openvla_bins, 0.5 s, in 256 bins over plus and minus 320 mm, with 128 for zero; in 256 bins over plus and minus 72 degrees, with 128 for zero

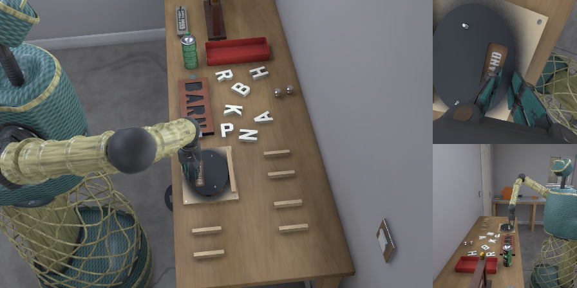R -92 102 1790, 2 65 76, -100 8 -4, 22. Camera 1470, -4 -64 -77

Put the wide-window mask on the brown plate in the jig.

128 128 128 128 128 128 80
